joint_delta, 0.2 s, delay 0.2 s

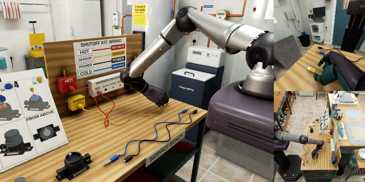R joints 19 78 35 75 112 -95 42, 502 -143 42, 12 -63 -76, -98 -18 0, 15, tips 15 26 124, 15 68 125, 6 43 74, -10 40 66, -21 39 60. Torso joints 823. Base. Camera -41 624 467, 64 -68 -37, -72 -69 2

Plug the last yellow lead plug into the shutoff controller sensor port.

R511535497422535475496500t500500500i500500500m500500500r500500500l500500500 B500500500
